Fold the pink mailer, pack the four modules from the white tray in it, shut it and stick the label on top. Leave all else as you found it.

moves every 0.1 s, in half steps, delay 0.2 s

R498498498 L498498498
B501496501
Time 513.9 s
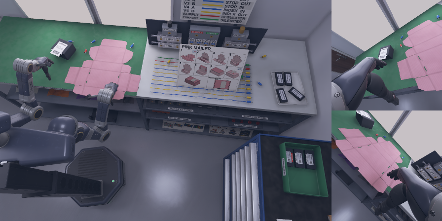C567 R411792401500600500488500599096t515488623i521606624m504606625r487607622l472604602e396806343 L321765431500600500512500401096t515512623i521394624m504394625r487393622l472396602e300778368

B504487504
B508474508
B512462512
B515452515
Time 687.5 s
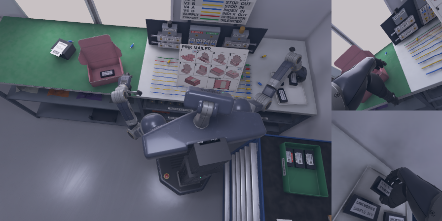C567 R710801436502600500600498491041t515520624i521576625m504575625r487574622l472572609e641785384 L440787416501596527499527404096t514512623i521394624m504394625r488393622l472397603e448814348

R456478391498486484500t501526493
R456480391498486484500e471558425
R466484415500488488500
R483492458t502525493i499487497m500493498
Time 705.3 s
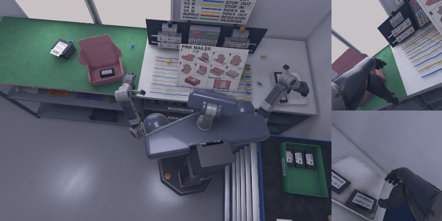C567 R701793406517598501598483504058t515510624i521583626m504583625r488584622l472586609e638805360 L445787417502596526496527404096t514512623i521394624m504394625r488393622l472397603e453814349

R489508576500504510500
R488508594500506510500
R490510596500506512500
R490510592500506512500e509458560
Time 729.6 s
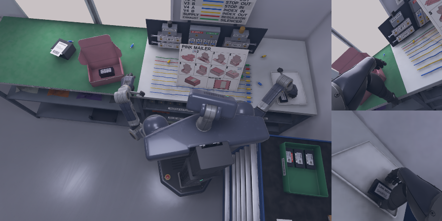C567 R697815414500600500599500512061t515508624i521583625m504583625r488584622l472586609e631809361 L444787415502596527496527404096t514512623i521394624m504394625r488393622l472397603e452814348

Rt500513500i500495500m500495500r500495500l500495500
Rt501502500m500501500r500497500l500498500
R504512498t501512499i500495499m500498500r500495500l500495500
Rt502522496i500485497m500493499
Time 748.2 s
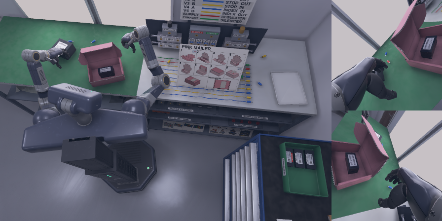C567 R436774481499600500419499559063t515509625i521586625m504589625r488587622l473590609e487771415 L332776458501600504459505409074t515497625i521408626m504407625r488409622l472409609e313787388

R430502503t500502500i500498500m500498500 L571498531498506502500t500497500i500501500m500501500r500504500
R426506481t500493500i500503500 L574506517t500484499i500508500m500503500
R431508471502500500500m500499500 L572506509t500497500i500501500m500502500
R439508469 L568506503t500484498i500509499m500507499
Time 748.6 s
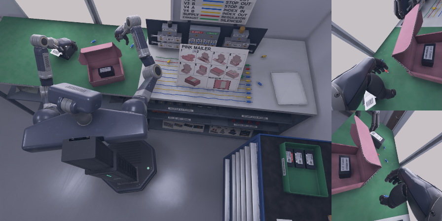C567 R424773490501600499414502551048t516520624i521579625m504586625r488586622l473587609e476762422 L345773470499600498449497414064t515492624i521413626m504413625r488414622l472412609e319777399

R451504465e490510500 L558504493t500508500i500498500m500501500
R463500465 L550500485
R473498469500500502500 L538498485502500498500i500496500
R479498474 L530498489t501507500e506504500
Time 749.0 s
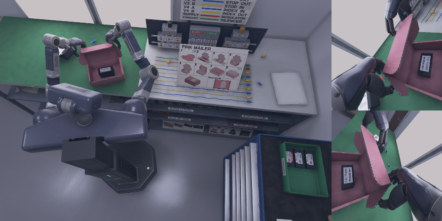C567 R411775484502600499414502551061t515509624i521584625m504585625r488586622l473588609e472765422 L359775471499600498449498414047t515480624i521419625m504418625r488415622l472412609e326779401

R486500480502500504500 L522500490504500498500
R490502478504500506500 L518502484506500496500
R503508462506500514500 L515508466512500492500
R515516448510500520500 L515516448520500488500t503498501
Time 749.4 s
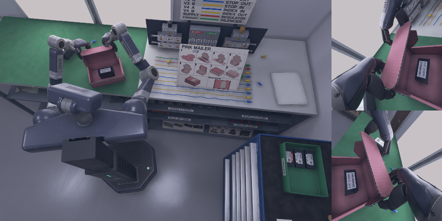C567 R406775479500600500414500551062t514507624i521584625m504585625r488586622l473588609e471768421 L366775469500600500449500414064t513494624i521415625m504415625r488415622l472412609e328780401

R519522444512500522500t503502501 L513522442522500488500t504497501
R517526448512500520500t503502501 L511526446520500488500
R515532454510500520500 L509532452520500488500t502498500i500501500r500502500l500503500
R515536460508500520500t502503500i501499500 L507534458520500490500t501492500i500505500m500502500r500506500l500507500
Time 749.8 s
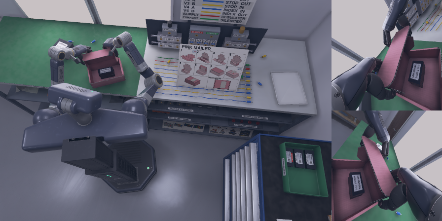C567 R408778470488599508415485550063t514507624i521585625m504585625r488586622l473588609e478782414 L369778460507599513450515415064t514495624i521415625m504415625r488415622l472412609e327793393

R513536466508500518500t501503500i501498500m500499500r500494500l500494500 L505534466518500490500t500486499i500509500m500504499
R509532474508500516500t501509500i500494500m500497500 L503532472516500490500t501484499i500510500m500505499
R508530480508500514500t501513499i500491500m500496500 L500530478514500492500t500492500i500506500m500502500
R508526486508500512500t501509499i500494500m500498499 L498528482510500494500t500496500i500508500m500504500r500506500l500505500
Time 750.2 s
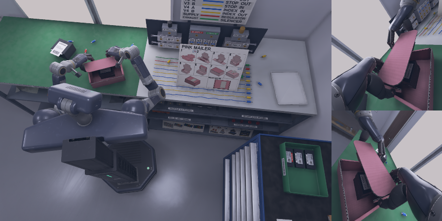C567 R410784462473595516418469548062t515509625i521586625m504585625r488585622l473586609e482798401 L371785452516595527452532418058t515490625i521416625m504417625r488419622l472418609e330808378

R506516492i500494500m500497500r500497500l500497500 L496518490506500496500t499500500i500507500
R502506498500500502500t500502500i500494500m500496500r500495500l500495500 Lt500501500i500506500m500502500
Rt501500500m500497500 Lt500502500i500505500
Rt501499500i500495500 Li500504500
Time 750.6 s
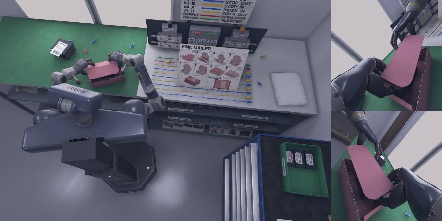C567 R412789459465591521421459546052t515516624i521583625m504581625r488579622l473581609e482806392 L371789448521591536454541421049t515484625i521418626m504422625r488424622l472423609e333815367

R500500498i499497500 Lt500501500
Rm500501500 Lm500499500
Rt500501500 Lt501500500i499503500
Ri500498500 Li499502500
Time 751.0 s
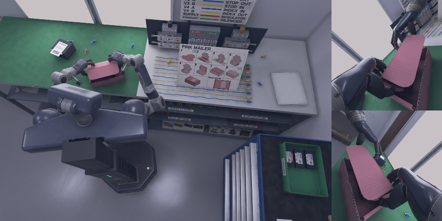C567 R411790459465591521422459547052t515513624i521582626m504578625r488575622l473577609e481807392 L371790448521591535454541421052t514488625i521419626m504422625r488426622l472424609e333815367

Rt501500500
R508486500498502498500t501500500i500499500
R528460503496508494500i500499500e523468528
R534436499490516490500t500499500i500502500m500502500r500502500l500502500
